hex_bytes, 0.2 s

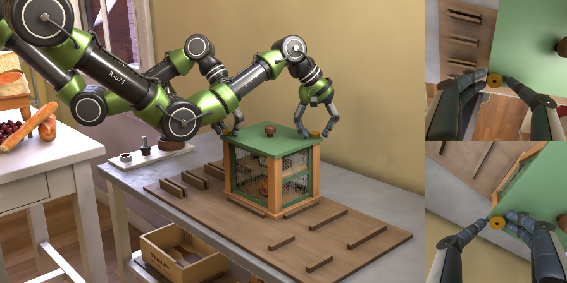R 250 471 1336, 1 100 8, -99 0 17, 34, tips 0 -26 146, 12 25 147, -12 25 146. L 15 471 1394, 7 100 7, 69 0 -72, 34, tips 0 26 145, 12 -25 147, -12 -25 147. Base. Camera 688, -2 34 94, 100 6 0

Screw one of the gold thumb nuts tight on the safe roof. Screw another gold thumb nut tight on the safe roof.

8058007718127ED81BBB38008008008008008008008008008067F277F800800800BAB800800800800800800800800800800800800
